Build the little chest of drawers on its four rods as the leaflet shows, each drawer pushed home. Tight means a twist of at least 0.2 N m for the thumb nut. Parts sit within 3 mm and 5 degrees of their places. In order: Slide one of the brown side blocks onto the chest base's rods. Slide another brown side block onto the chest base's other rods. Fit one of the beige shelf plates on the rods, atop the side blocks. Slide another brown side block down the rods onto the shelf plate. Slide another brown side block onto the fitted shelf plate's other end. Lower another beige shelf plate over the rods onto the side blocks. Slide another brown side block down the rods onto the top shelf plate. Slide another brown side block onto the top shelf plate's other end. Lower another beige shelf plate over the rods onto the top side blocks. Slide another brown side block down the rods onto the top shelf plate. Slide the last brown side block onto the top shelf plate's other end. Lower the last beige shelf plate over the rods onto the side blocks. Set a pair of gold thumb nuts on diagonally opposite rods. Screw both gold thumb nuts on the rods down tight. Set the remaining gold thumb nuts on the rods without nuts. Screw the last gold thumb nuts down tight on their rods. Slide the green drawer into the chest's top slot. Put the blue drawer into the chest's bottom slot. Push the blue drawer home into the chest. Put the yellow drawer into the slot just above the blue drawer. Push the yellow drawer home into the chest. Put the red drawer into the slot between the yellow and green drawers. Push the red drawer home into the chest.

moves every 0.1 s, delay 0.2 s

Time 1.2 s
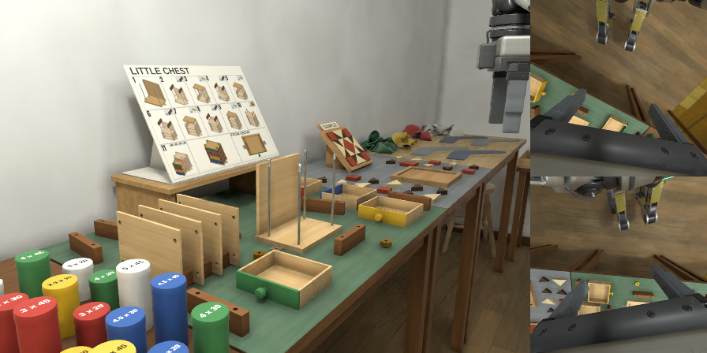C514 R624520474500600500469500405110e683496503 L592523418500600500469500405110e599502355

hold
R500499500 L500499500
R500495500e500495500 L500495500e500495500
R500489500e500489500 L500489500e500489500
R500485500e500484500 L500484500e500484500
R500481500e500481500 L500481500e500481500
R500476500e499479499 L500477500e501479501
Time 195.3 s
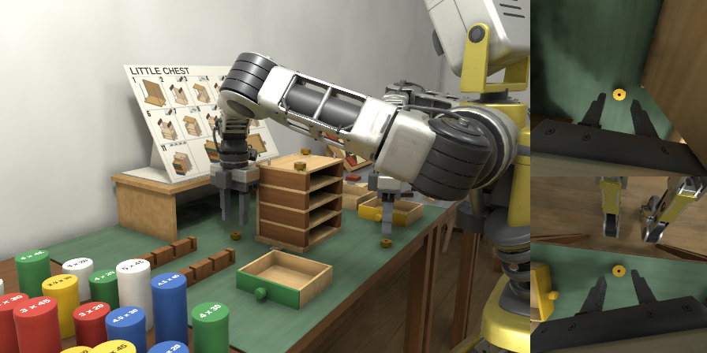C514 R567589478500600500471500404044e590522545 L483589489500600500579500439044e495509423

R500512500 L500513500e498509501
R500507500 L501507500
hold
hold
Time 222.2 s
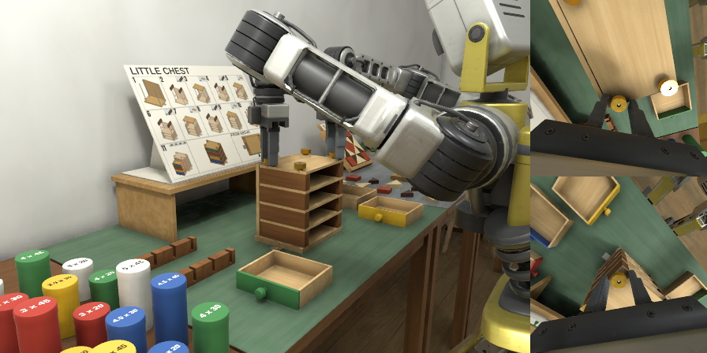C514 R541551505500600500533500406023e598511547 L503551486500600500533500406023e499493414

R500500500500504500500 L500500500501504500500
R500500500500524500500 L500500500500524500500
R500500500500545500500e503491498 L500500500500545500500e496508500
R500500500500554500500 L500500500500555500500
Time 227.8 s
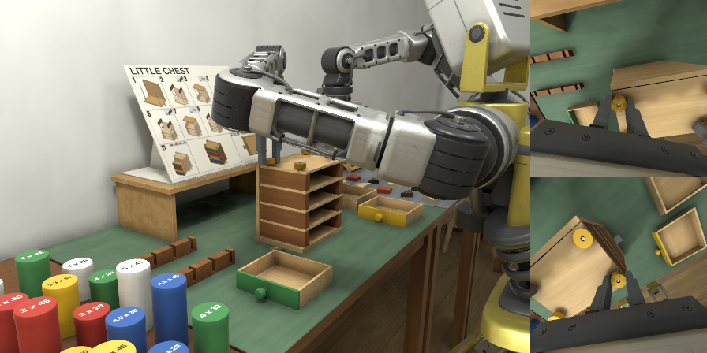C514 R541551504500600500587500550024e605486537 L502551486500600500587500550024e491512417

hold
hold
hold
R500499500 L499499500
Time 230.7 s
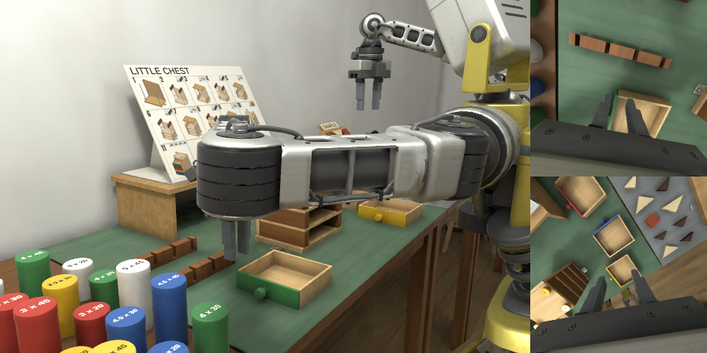C514 R573528553500600499587500549044e642494542 L490582430500600500559500581026e496527357

B456500501
B467500501
B483500500
hold
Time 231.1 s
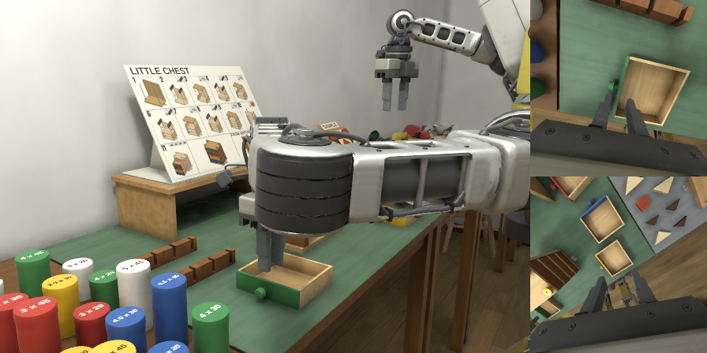C514 R589527540500600500587500549044e656494531 L506581417500600500559500581026e511527346

hold
hold
hold
hold
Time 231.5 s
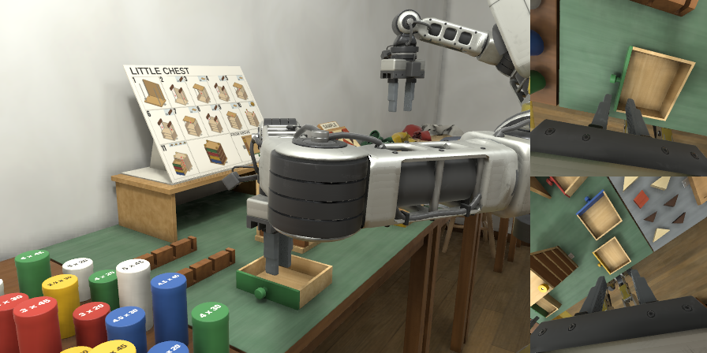C514 R589527541500600500587500549044e657494531 L505581418500600500559500581026e512527346

hold
R496507505500504500482
R491515511500509500500
R484526519500517500500
R478535526500523500500
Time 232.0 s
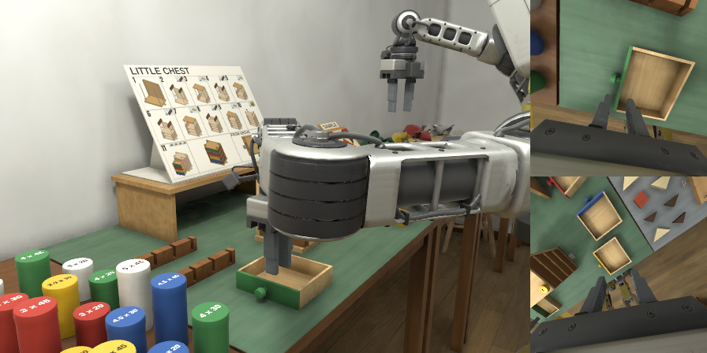C514 R587531543500600499590500543026e655495532 L506581417500600500559500581026e512527345

R475542530500526500500
R474544532501528500500
R474544533501528500500
R473544532501528501500e466520507
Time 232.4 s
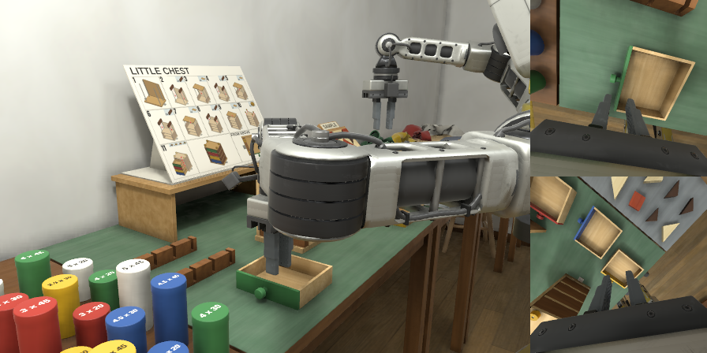C514 R578545553500600499599500512026e645498534 L506581418500600500559500581026e512527345

R473544532501529501500
R473544532500528500500
R475541530500526500500
R477538528501524501500
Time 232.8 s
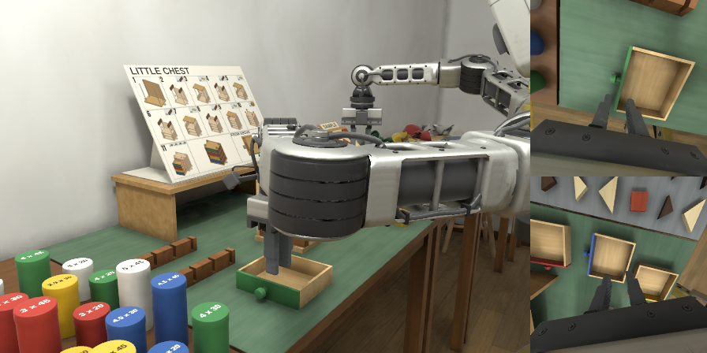C514 R566565567500600499595500469026e627508535 L506581418500600500559500581026e512527345

R482529522501519501500
R487520514501513500500
R493510508501507500500
hold
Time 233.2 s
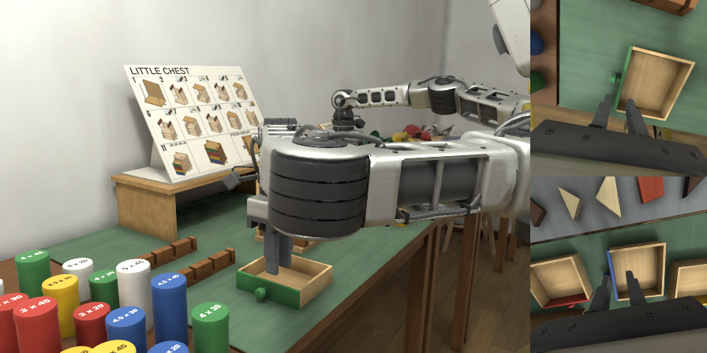C514 R557580578500600499580499441026e611520532 L506581418500600500559500581026e512527345

hold
L500505500
L501511500
L501519500
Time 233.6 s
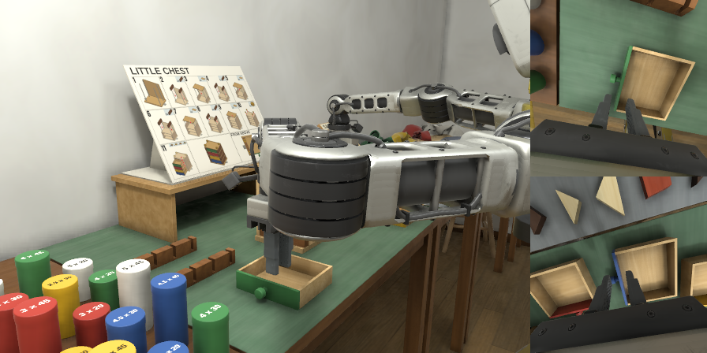C514 R556581579500600500578500438026e609521531 L506582418500600500559500581026e512527345

L501524500
L500522500
L500517500
L500512500
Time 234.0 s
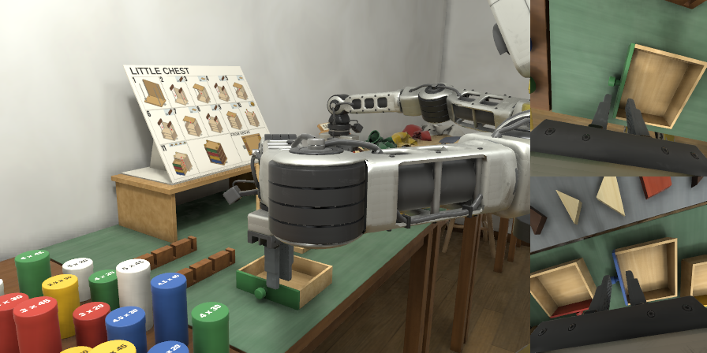C514 R556581579500600500578500438026e609521531 L506590418500600500559500581026e511530346

L500507500
L500503500
hold
hold
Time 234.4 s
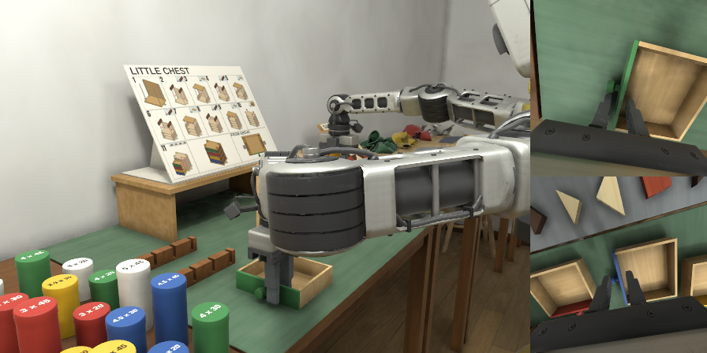C514 R556581579500600500578500438026e609521531 L506595418500600500559500581026e511531346

L500500500500500500474
hold
hold
hold
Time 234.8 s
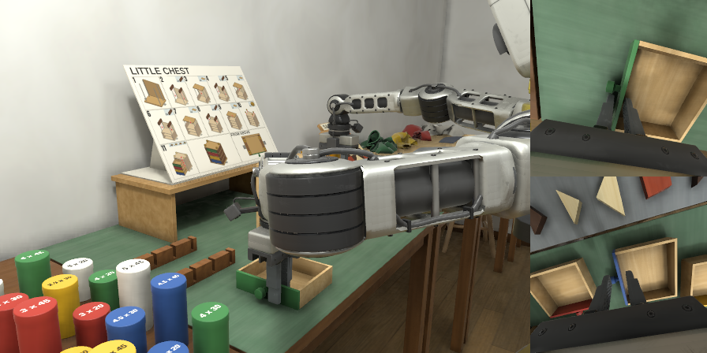C514 R556581579500600500578500438026e609521531 L506595418500600500559500581005e511531346

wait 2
L500495500500499500500
L501488501
L505476505500496500500
L511465509500493500500
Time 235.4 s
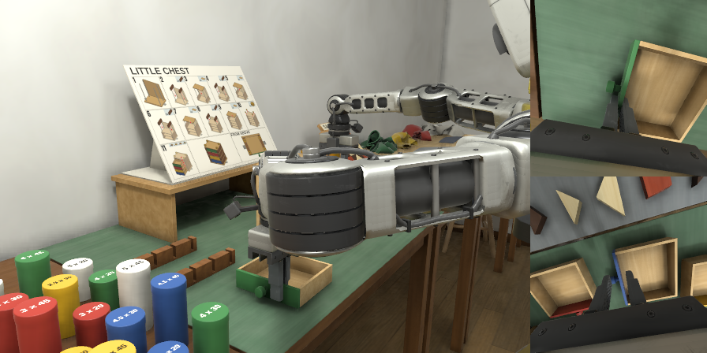C514 R556581579500600500578500438026e609521531 L506592418500600500558500581005e511531346

L516457513501490500500
L520453516501487500500e495480514
L521451517501485500500
L522450518500485500500
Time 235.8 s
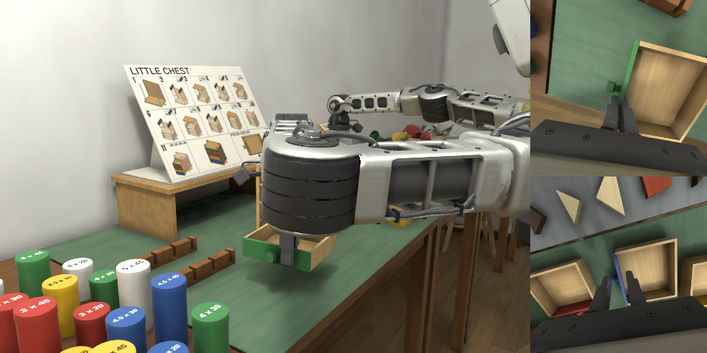C514 R556581579500600500578500438026e609521531 L512575423499600501545499589005e510525351

L522451518500485499500
L522451518501484499500
L523453519501484500500e501471526
L525457521501483500500e504468528
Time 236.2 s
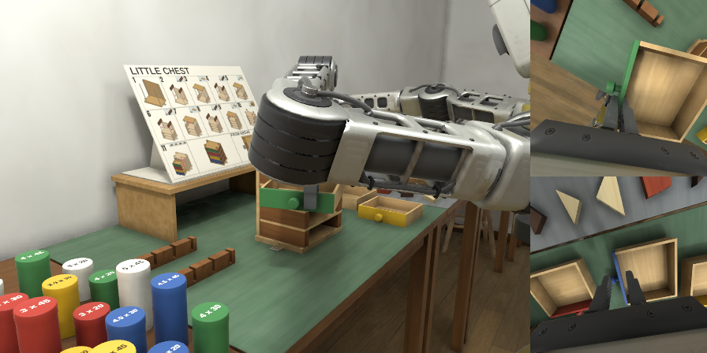C514 R556581579500600500578500438026e609521531 L522553431499600502523498597005e508514362

L530465525501479500500
L536474529502475500500
L540486532502472500500
L542495534502470500500e515475540
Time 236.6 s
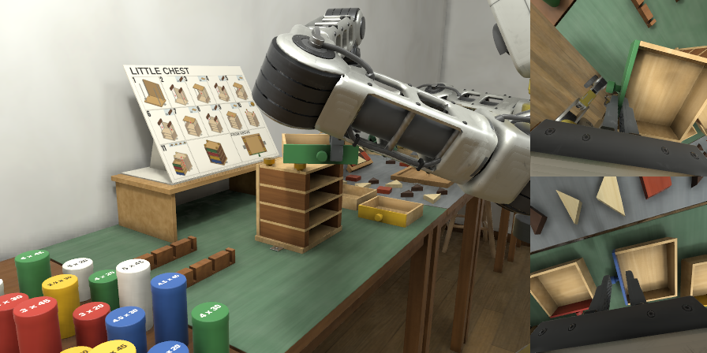C514 R556581579500600500578500438026e609521531 L535537442498600503491497600005e510501376

L542504534502470500500e518477540
L541510534502471500500e519482540
L537521530502474500500e518489538
L532531526502477500500e515496534
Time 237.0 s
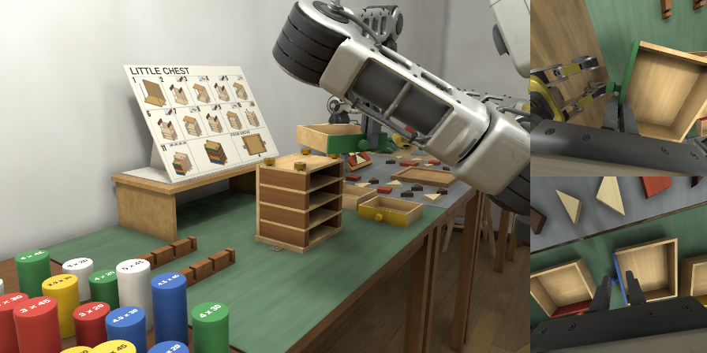C514 R556581579500600500578500438026e609521531 L553538457496600503449495586005e517491395

L525540521502482500500e511504530
L518544517502486500500e508509527
L508537515501490500500
L500525513501494500500
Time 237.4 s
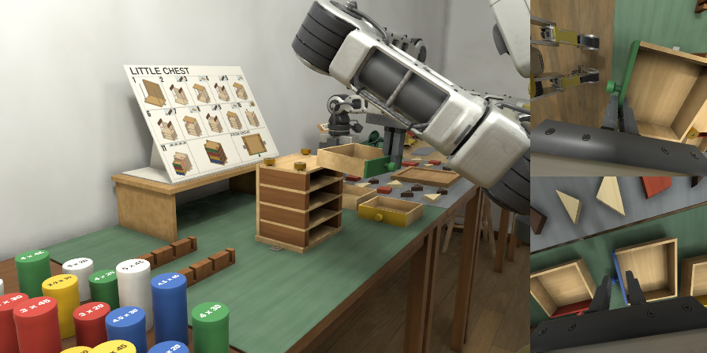C514 R556581579500600500578500438026e609521531 L565554467495600504427493568005e523492409

L495513510
L494504506
L496500503
L498499501
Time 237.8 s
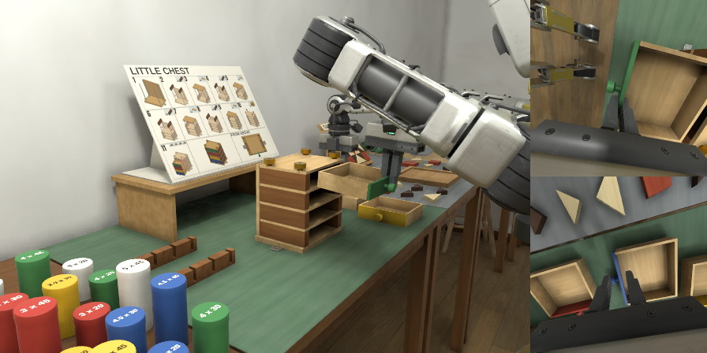C514 R556581579500600500578500438026e609521531 L564561472495600504423493564005e523495413

hold
hold
L498501501500499500500
L496503501
L496503501
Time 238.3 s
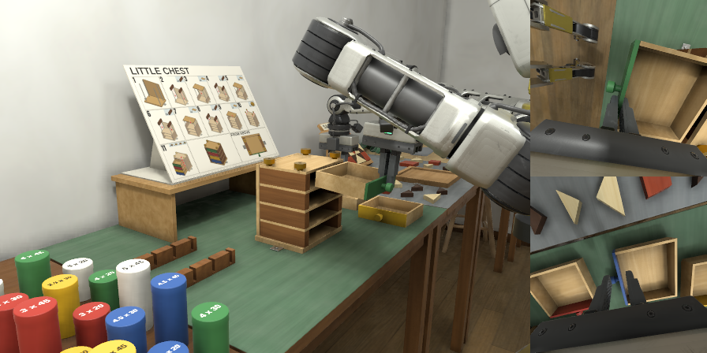C514 R556581579500600500578500438026e609521531 L563561472495600504423493564005e523495413

L497502501
L496502502
L494502502
L494501502
